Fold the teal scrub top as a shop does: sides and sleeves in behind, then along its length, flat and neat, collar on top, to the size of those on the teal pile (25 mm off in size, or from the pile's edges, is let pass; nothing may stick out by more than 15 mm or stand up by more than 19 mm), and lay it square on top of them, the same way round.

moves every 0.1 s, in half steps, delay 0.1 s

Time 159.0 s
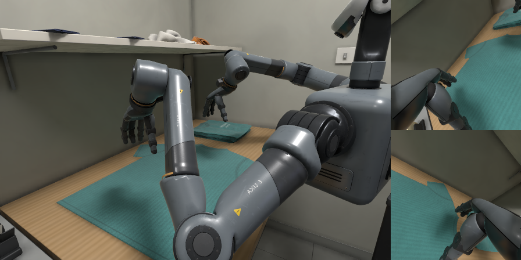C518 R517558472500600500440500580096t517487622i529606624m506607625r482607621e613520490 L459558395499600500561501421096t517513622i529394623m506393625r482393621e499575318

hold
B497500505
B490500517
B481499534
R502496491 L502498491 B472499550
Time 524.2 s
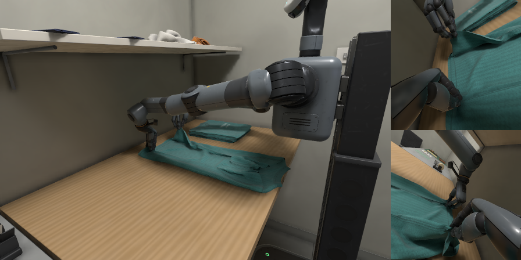C518 R472589538479597487419475447000t515540624i524551625m506552625r487548621e586561541 L438606505497599489478489403000t514459624i524452624m506446626r487452621e498535434

hold
R498500501 L501500502500498500500e496506491
R493500498501500498500 L501500502502494499500e482520463
R488498495 L503504503506488498500e471530444
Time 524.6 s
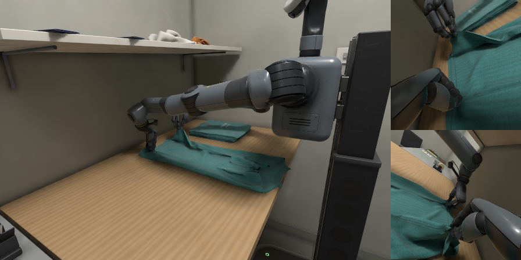C518 R472589538479597487419475447000t515540624i524551625m506552625r487548621e586561541 L438606505497599489479489403000t514459624i524452624m506446626r487452621e498536433

R486498493501502498500 L502506501508484498500
R486500493503502495500 L505506503510484497500
R484500496 L506504507510484499500
R484500496501500498500 L504504507508484500500
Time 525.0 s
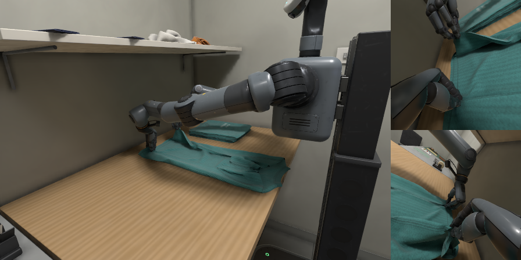C518 R469589537482598488418478447000t514540624i524551625m506552625r487548621e583559540 L439607506499600494489494401000t514459624i524452624m506446626r487452621e493542421

R486500495501500498500 L503504505508484500500
R491498496503500497500 L503502505506488498500
hold
R499500498
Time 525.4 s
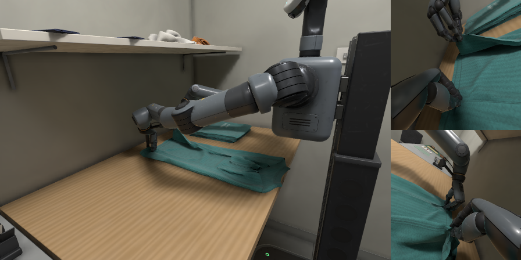C518 R466589536484598490418481447000t514540624i524551625m506552625r487548621e579558539 L440608508500600499500499400000t514459624i524452624m506446626r487452621e491545415

R500500500 L500500500
hold
hold
hold
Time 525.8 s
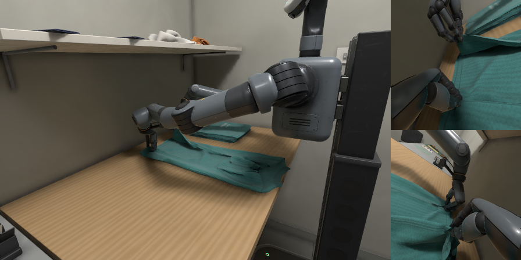C518 R466589536484598490418481447000t514540624i524551625m506552625r487548621e579558539 L440608508500600500500500400000t514459624i524452624m506446626r487452621e491545415

L501500502504496501500t509462479i498521489m500514493r500499500
L501500504508492500500t506479490i499507496m500504496r499491501
L499500504511494501500t504505498i501488500m500489499r498482501
L499498504511498501500t503518500i502479501m500488498r498479500
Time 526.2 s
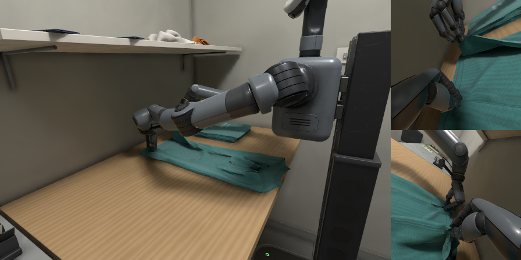C518 R466589536484598490418481447000t514540624i524551625m506552625r487548621e579558539 L440608509500600503503503400000t514459623i524451624m506445625r487448621e491546413

L499500504508500500500t504521500i502479500m500484499
L499500504508500500500i502484500m500490500
L500500508511500501500t500506500i501494500m500495500
L501498510510500499500i500499500
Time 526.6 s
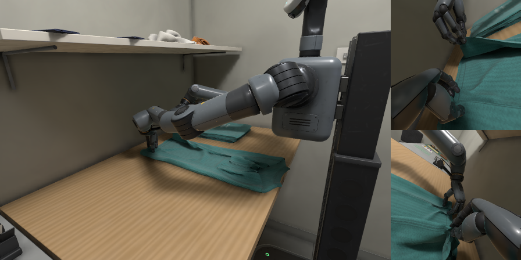C518 R466589536484598490418481447000t514540624i524551625m506552625r487548621e579558539 L440608510500599510504510401033t517478623i526429624m506429624r485430621e491548411

L500498515508500500500
L501500518t500499500i500501500
L501500520504500501500t500495500i500501500r500504500
L500498523t501488498i500504499m500502500
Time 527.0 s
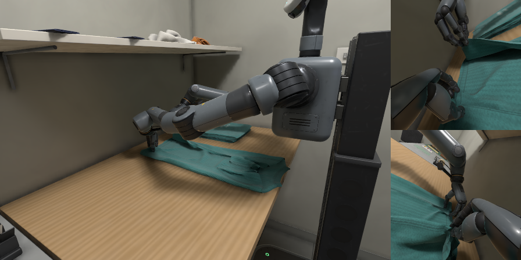C518 R466589536484598490418481447000t514540624i524551625m506552625r487548621e579558539 L440608514500599515504515401033t517478623i526429624m506429624r485429621e492549412

L499496519t501482496i499508498m500504499
L500492516502500499500t500503501i500499501m500500501r500497500
R496502499499500498500 L499484511
R489504497501500496500 L500474506m500498501
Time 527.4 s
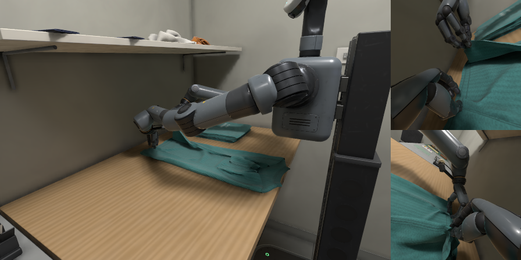C518 R466589536484598490418481447000t514540624i524551625m506552625r487548621e579558539 L440606517500599517504517402021t517469622i525432624m506431624r485431621e493548417

R484506496505500495500 L500470494498498501500
R482508494505502495500 L501470481498496501500
R482508494504502493500 L503466472498494501500
R482510494506502492500 L505464470496494499500
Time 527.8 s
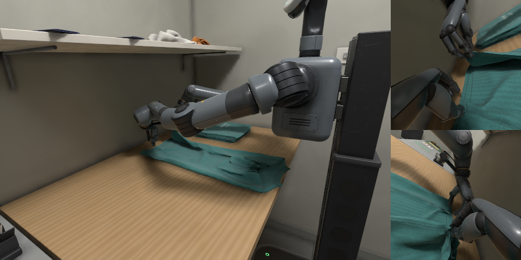C518 R463591535488599492417486447000t514541624i524551625m506552625r487548621e575556538 L440600516499599516506516402031t517477624i526429625m506430625r485429621e491547413

R482512494506502492500 L507466465496496499500
R481516492506502492500t509541477 L509468463498496499500
R481516492506502492500 L510474458498494499500
R483516492506500490500 L511478454500494500500
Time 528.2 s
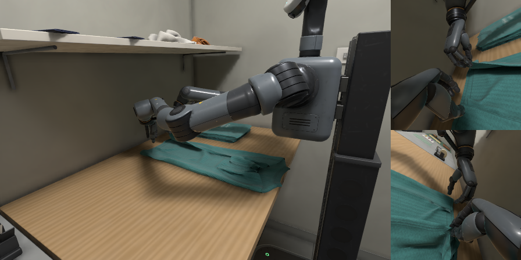C518 R459594534495600497415494447000t514541624i524551625m506552625r487548621e568553535 L441593508499599514510514401031t517477624i526429625m506429625r485429621e488546402

R486518493506502490500 L512482451500496500500
R486520493506502492500 L512486451500496500500e497492441
R488522495506502492500 L514488451499496498500e499492442
R488522495506502492500 L516488448499496498500
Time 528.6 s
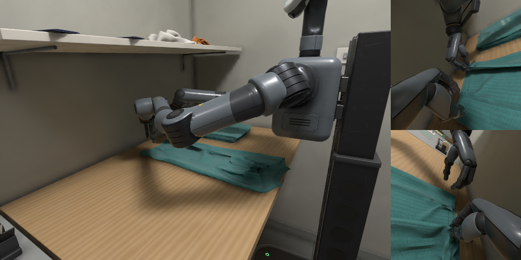C518 R456598533502600501415502448000t514541624i524551625m506552625r487548621e562550531 L444589497498599514514514402031t517477624i526429625m506429625r485429621e487546388

R488522493506502492500 L516490448
R490522494506502492500 L516492448500498500500
R492520494504502493500 L516494450
R495520495505502495500 L515494453499498498500
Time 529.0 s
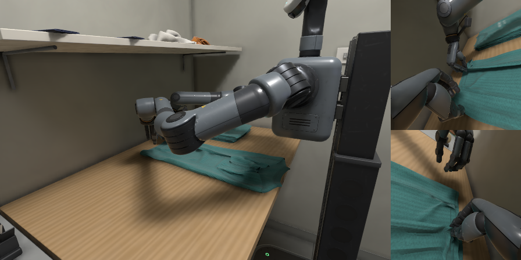C518 R454603532508600504414509450000t514541624i524551625m506552625r487548621e556548526 L447587486497599514516514402031t517477624i526429625m506429625r485429621e489545376

R495518497505502495500 L516498457499498498500
R498516499503502495500 L513500463
R498506499 L507500480
R499502498502500499500 L502500493
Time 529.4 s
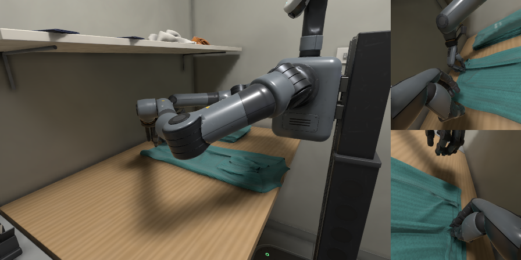C518 R453607531512599507414514451000t514541624i524552625m506552625r487548621e553546521 L450587477498599514517514403031t517477624i526429625m506429625r485429621e491544366

hold
hold
hold
R498502499499502502500
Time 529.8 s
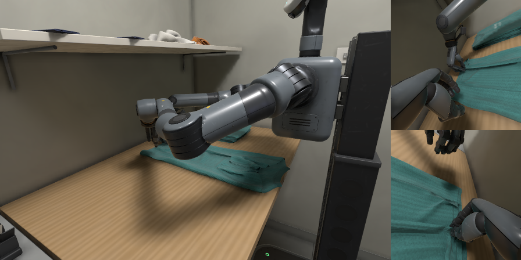C518 R453607531512599507414514451000t514541624i524552625m506552625r487548621e552546521 L450587477498599514517514402031t517477624i526429625m506429625r485429621e491543365

R495502497497504505500
R495504495497506505500
R492502494496508507500
R492502492496508507500
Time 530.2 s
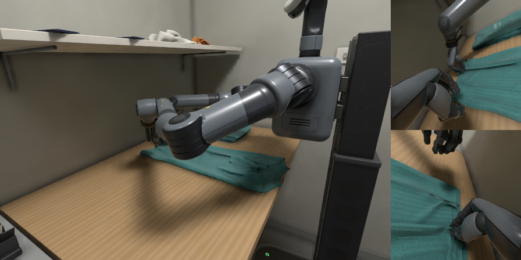C518 R452607530509599505412511454000t514541624i524552625m506552625r487548621e553547522 L450587477498599514517514402031t517477624i526429625m506429625r485429621e491543365

R495502495497506505500
R497500497
hold
R500502500
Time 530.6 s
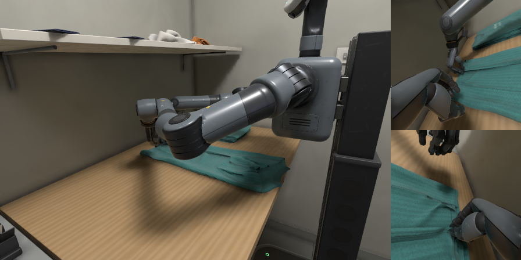C518 R451608529506600503410507456000t514541624i524551625m506552625r487548621e555549522 L450587477498599514517514402031t517477624i526429625m506429625r485429621e491543365

hold
hold
R499498498498504507500t508539477i498475487
R498498499493508514500t506527486i499485493m500495496r500505501
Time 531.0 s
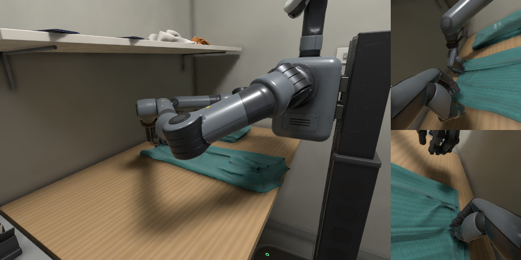C518 R451608529506600503410507457000t514541624i524552625m506552625r487548621e555549522 L450587477498599514517514402031t517477624i526429625m506429625r485429621e491543365

R498500501492510517500t503502497i501505500m500508499r499515501
R496500501493510514500t502483500i502517499m500513499r498519501
R496500501495510512500t503480500i502519499m500516500r499513500
R493500498495510512500t502480501i502517499m500513501r499509499
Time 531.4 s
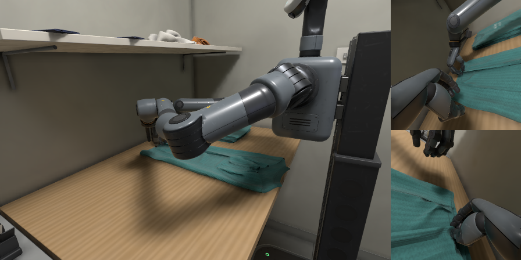C518 R450608529495600498407495463010t516535623i525561625m506561623r486564622e560555525 L450587477498599514517514402031t517477624i526429625m506429625r485429621e491543365

R491500498497510511500t500492501i501506500m500507501r499506499
R489498499497510511500
R483498498497510511500r500502500
R479500497498510509500t500501500i500499500
